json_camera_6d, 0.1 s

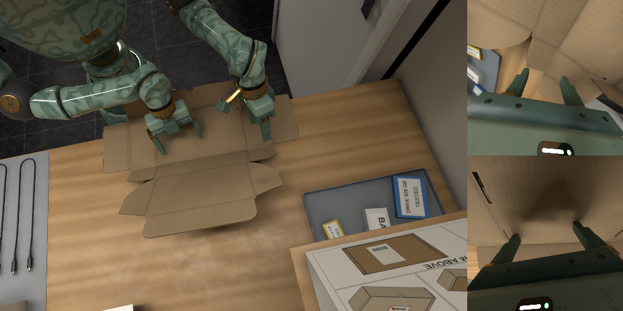R -152 -40 830, 21 62 75, 90 -42 9, 105. L 69 -73 746, 20 61 77, -39 -67 63, 62. Base. Camera 1578, -6 -33 -94
{"right": {"position": [-0.152, -0.040, 0.830], "rotation": [-0.376, -0.659, 0.652, 0.901, -0.423, 0.092], "gripper": 0.105}, "left": {"position": [0.069, -0.073, 0.746], "rotation": [-0.902, 0.421, -0.102, -0.385, -0.673, 0.631], "gripper": 0.062}, "base": [0.000, 0.000, 0.000]}

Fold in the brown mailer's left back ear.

{"right": {"position": [-0.168, -0.040, 0.840], "rotation": [-0.427, -0.641, 0.638, 0.878, -0.463, 0.123], "gripper": 0.105}, "left": {"position": [0.072, -0.055, 0.746], "rotation": [-0.874, 0.472, -0.113, -0.429, -0.642, 0.636], "gripper": 0.062}, "base": [0.000, 0.000, 0.000]}
